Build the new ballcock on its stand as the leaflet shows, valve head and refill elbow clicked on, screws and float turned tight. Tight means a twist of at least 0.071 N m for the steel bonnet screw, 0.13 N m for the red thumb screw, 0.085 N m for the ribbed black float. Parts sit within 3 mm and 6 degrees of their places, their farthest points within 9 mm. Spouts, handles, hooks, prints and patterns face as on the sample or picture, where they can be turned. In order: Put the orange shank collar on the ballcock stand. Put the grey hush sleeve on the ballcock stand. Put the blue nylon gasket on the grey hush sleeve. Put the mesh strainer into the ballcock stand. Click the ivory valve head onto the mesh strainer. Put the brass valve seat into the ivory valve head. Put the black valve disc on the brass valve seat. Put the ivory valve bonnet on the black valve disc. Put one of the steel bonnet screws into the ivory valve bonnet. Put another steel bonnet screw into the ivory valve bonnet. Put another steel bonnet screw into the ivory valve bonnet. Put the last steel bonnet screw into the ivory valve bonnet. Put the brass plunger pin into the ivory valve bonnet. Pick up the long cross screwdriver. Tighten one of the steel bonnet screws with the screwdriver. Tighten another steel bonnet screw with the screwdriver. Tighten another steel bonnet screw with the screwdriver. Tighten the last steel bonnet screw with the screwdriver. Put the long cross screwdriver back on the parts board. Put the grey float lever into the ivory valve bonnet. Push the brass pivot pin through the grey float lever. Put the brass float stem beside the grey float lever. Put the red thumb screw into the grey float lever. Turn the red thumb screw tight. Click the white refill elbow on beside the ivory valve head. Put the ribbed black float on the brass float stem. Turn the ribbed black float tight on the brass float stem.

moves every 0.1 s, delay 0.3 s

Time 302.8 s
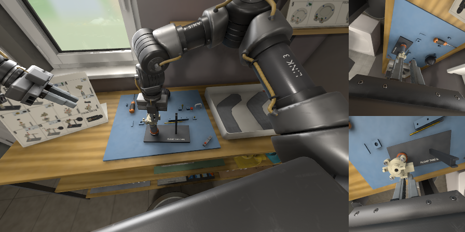C549 R480601335494600497600506498008e543512342 L417568327554583516472500596018e358517256 E484550

R500504499
R500500500
hold
hold
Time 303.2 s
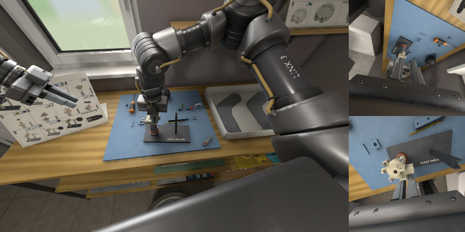C549 R480603335494600497600506498008e543513342 L417568327554583516472500596018e358517256 E484550

hold
hold
hold
R500500500500500500510
R500500500500500500505
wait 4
